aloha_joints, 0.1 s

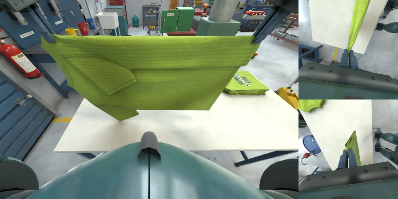R joints 139 56 -110 91 -68 104 -56, 448 -327 1292, 16 0 -99, -99 0 -16, 5. L joints 135 53 -102 93 112 -105 -50, 446 294 1295, 17 0 -99, -99 1 -17, 5. Torso joints 464. Base. Head 0 48. Camera 108 0 1390, 67 0 -74, 0 -100 0
[2.349, 0.929, -1.783, 1.620, 1.946, -1.829, -0.876, 0.04, 2.430, 0.972, -1.911, 1.587, -1.186, 1.807, -0.977, 0.04, 0.464, 0.000, 0.000, 0.000, -0.001, 0.839]

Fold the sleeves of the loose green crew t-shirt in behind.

[2.301, 0.919, -1.793, 1.601, 1.906, -1.776, -0.897, 0.02, 2.386, 0.960, -1.925, 1.570, -1.219, 1.747, -0.994, 0.02, 0.464, 0.000, 0.000, 0.000, -0.001, 0.839]
